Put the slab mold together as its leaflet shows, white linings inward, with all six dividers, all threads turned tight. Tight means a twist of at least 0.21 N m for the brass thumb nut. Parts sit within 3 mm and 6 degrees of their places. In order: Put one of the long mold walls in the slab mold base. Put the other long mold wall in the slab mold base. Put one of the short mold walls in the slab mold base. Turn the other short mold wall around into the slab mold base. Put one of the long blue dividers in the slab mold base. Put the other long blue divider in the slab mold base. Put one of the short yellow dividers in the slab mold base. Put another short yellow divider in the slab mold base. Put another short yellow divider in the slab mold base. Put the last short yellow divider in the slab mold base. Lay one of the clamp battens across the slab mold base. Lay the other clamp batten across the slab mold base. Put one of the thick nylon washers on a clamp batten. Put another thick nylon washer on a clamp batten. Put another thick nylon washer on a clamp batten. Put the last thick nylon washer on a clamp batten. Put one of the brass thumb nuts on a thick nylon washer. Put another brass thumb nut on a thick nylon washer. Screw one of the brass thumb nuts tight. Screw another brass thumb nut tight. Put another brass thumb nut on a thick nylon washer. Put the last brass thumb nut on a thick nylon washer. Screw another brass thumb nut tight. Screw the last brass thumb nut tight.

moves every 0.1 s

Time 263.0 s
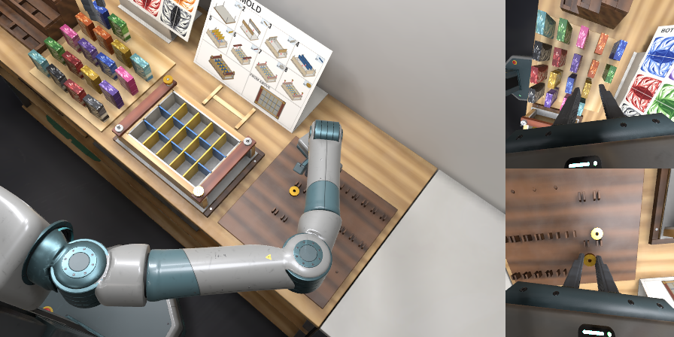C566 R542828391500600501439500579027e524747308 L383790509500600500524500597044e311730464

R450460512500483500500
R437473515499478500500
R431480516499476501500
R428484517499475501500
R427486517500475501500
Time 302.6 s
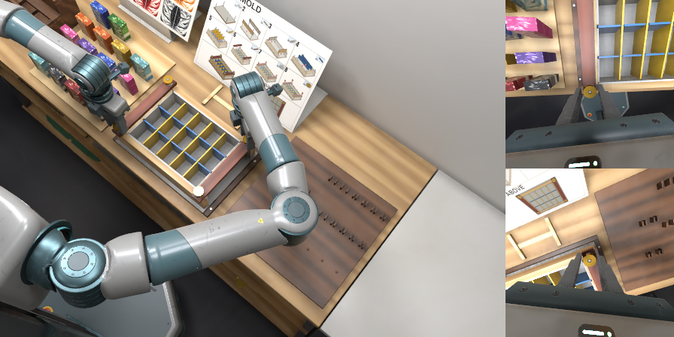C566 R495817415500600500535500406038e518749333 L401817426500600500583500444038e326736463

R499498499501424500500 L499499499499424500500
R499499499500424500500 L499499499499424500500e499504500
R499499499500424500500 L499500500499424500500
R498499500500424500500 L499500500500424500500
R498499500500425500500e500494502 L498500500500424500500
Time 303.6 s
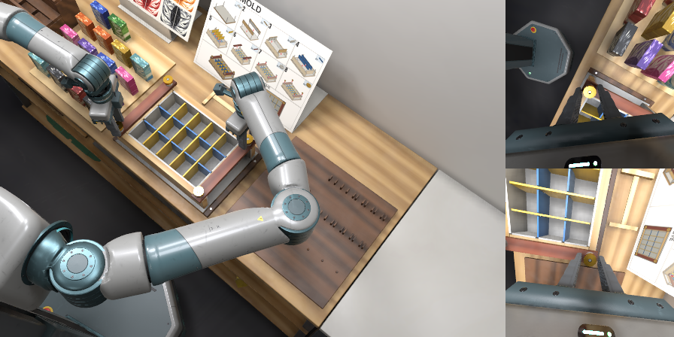C566 R496817415500600500554500584038e519745333 L401817426500600500496500600038e325739463

R498499500500424500500 L498499500500424500500
R498498500500424500500 L498499500500424500500e498507500
R499498499500425500500 L498499500500424500500
R499499499500425500500 L499499499500424500500
R499499499500424499500e499496503 L499500499500424500500e500505500
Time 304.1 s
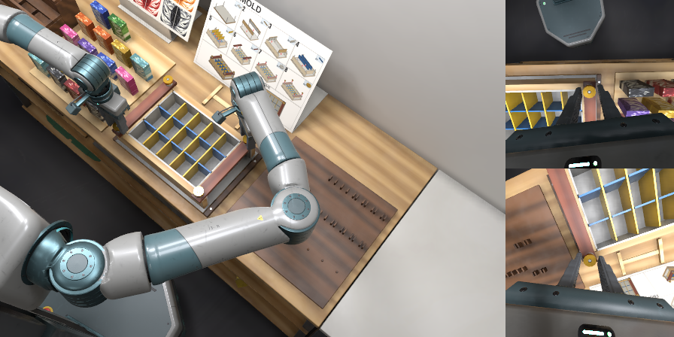C566 R495817415500600500453500588038e519745333 L401817426501600500411501545038e324742463

R499499500500424499500 L499500499500424500500
R499499500500424499500 L499499499499425501500
R499499500500424500500 L499499499499425501500
R499499500500435500500 L499499500500435500500
R499498500500457500500 L499499500500457500500e499504500
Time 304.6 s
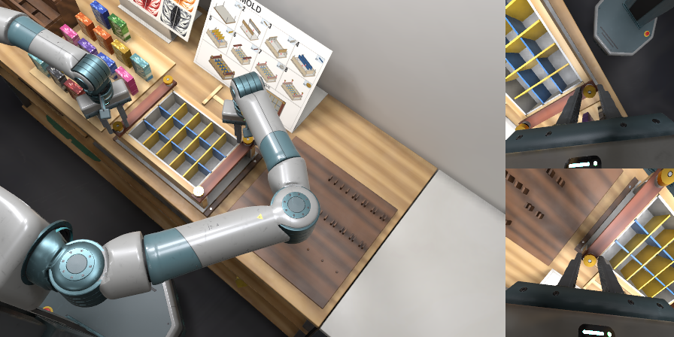C566 R495817415500600500401500514038e519744333 L401817426500600499411500454038e324745463

L499499499500478500500
hold
R498499499
hold
R499499499500502500478 L499500500500503500478
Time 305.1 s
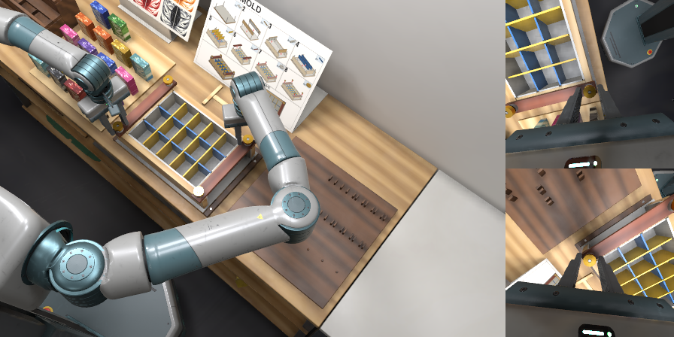C566 R495817415500600500401500486038e519744333 L401817426500600499427500431038e324745463

R499499499500521500500e499499503 L499500500500522500500
R499499499500544500500 L498500500500544500500
R499499499500563500500 L498500500501563499500
R499499500500572500500 L498500500501572499500e501494500
R499499500500575500500 L499500500500575499500
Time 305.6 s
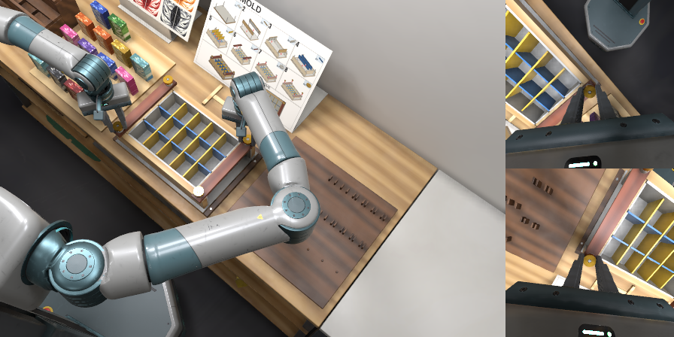C566 R495817415500600500409500542027e519744333 L401817426500600499402500482027e325744463

R499499500500576500500e499501503 L499500500500575499500
R499499500500576500500 L499500500500575499500
R499499499500576500500 L499500500500576499500e501494500
R499499499500576500500 L499500500500576499500
R499499499500576500500 L499500500500576498500
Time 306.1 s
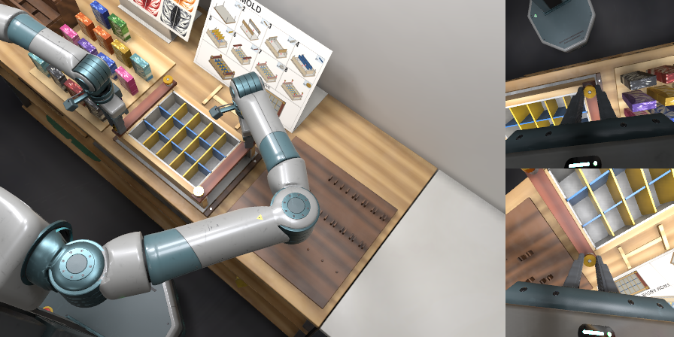C566 R495817415500600500492500600027e519745333 L401817426499600500436500576027e325741463

R499499499500576500500 L499500500500576498500
R499499499500576500500 L499500500500576499500e498494501
R499499499500575500500e499504502 L499500499500576499500
R499499499500575500500 L499500499500576499500
R499499499500576500500 L499500499500576499500
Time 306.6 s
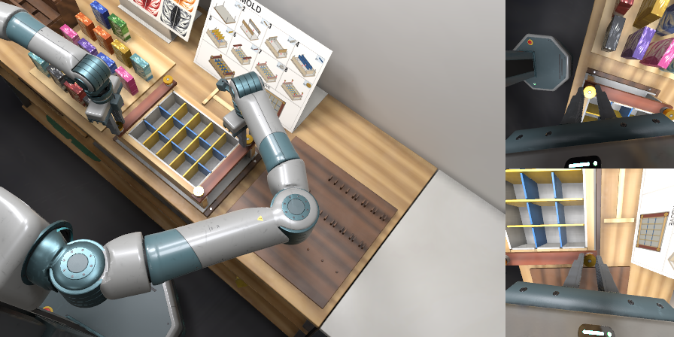C566 R495817415500600500576500565027e519746333 L401817426500600500525500597027e325738463

R499499499500576500500 L499500499500576499500
R499499499500576500500e499503502 L499500499500576499500
R499499498500576500500 L499500499500576499500
R499499499500493500500 L499499499500493500500
hold
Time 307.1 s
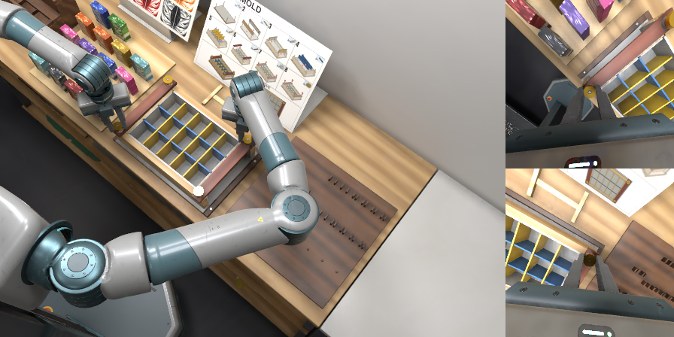C566 R495817415500600500594500467028e519748333 L401817426500600500597500526027e326737463

hold
hold
hold
R499499500500505500500 L499499499500506500500
R499499500500514500500 L499499499500515500500
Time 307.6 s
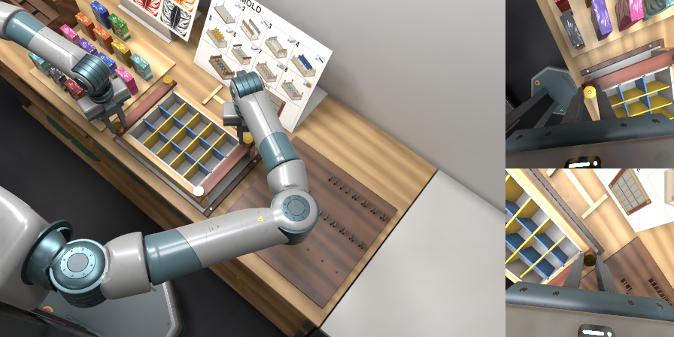C566 R495817415500600500600500502027e519747333 L401817426500600500581500559027e325738463

R499499500500516500500 L499499499500516500500
hold
hold
hold
hold
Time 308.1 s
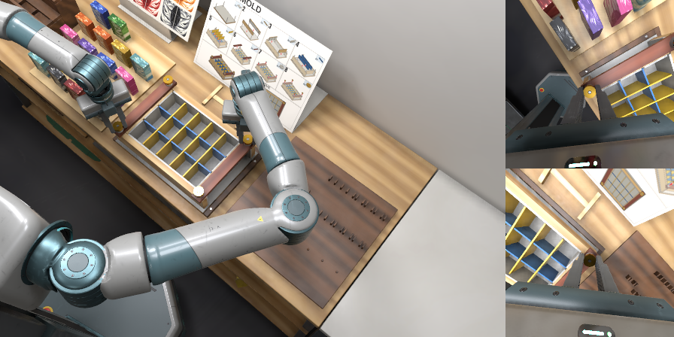C566 R495817415500600500599500490027e519747333 L401817426500600500588500547027e325738463

L499499499500522500500e501497500
L499499499500544500500
L499499499500562500500
L499499499500568500500e501496501
L499499499500570499500
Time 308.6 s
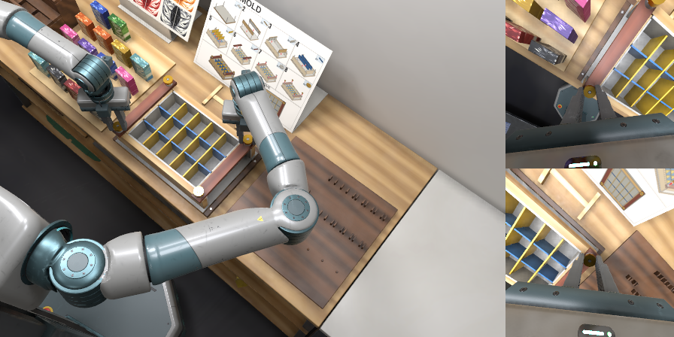C566 R495817415500600500599500489027e519747333 L401817426500600500600500494027e326737463

L499499499500568499500
L499499499500557499500e500497500
R499499499500500500500 L499499500500485500500
hold
hold
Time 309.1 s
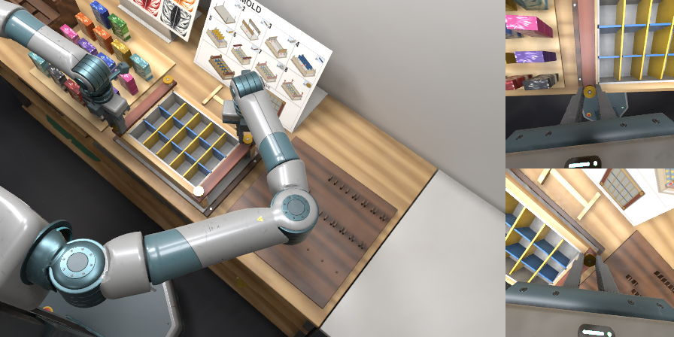C566 R495817415500600500599500489027e519747333 L401817426500600500583500445027e326736463

hold
hold
L499499499500506500500
L499499499500514500500
L499499499500516500500
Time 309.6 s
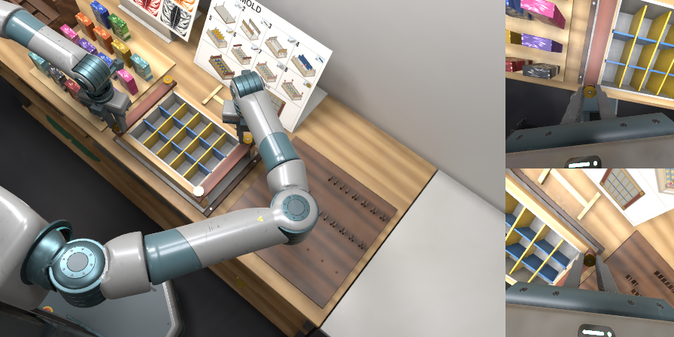C566 R495817415500600500599500489027e519747333 L401817426500600500593500464027e326736463

hold
hold
hold
hold
hold
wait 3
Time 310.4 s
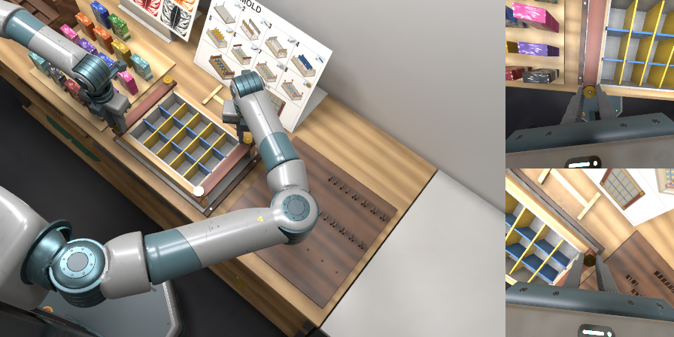C566 R495817415500600500599500489027e519747333 L401817426500600500590500456027e326736463

hold
R499499499500500500517 L499499499500501500517
hold
hold
L499499499
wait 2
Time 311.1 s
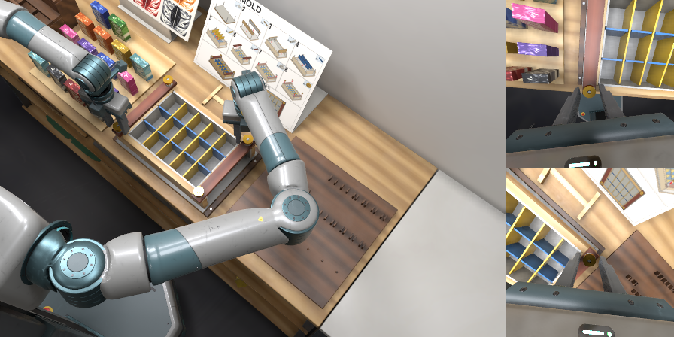C566 R496817415500600500599500489044e519747333 L401817426500600500589500455044e326736463

R499488499 L497489500
R501477497500501500500 L495479503
R511463489500504500500 L484466511500496500500
R522456480500507500500 L473458520500492500500
R532451472500509499500 L464453528500489500500
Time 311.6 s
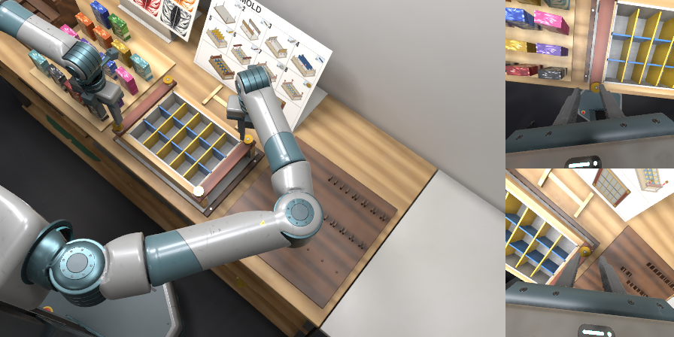C566 R499808413500600500599500486044e520743330 L398808429500600500591500458044e321731463

R537451467500510500500 L460452532500488500500e447471499
R538452466500510500500 L459453532500489500500
R536457467500510500500 L461457530500489500500
R529471474500508500500 L469471524500491500500
R520485482500506500500 L478486517
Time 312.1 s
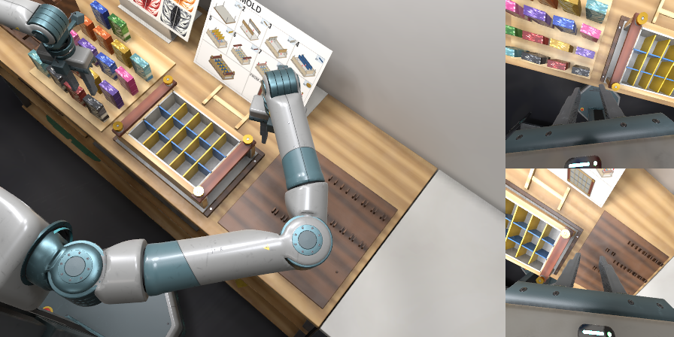C566 R513791400500600501596500473044e523736316 L383791441501600500596499472044e300721462

R511496489 L487497509500497500500
hold
R501500498
hold
hold
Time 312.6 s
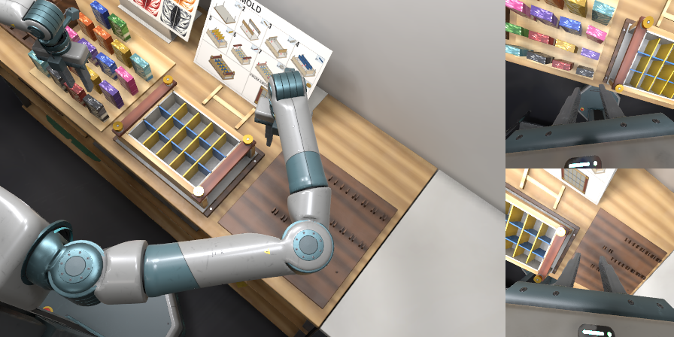C566 R517790398500600500595500470044e524736313 L380790443501600500597499475044e296721462

hold
hold
hold
hold
hold
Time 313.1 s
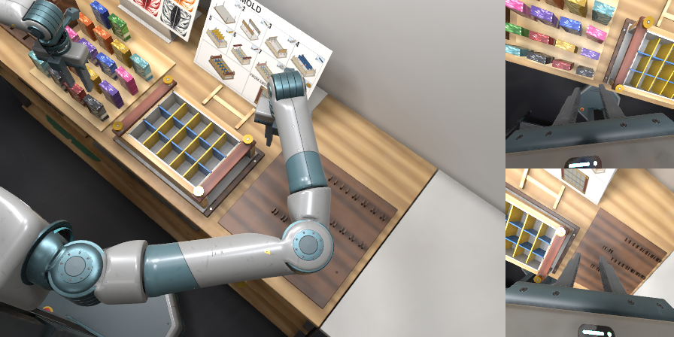C566 R516790398500600500595500470044e524736313 L380790443501600500597499475044e296721462

done
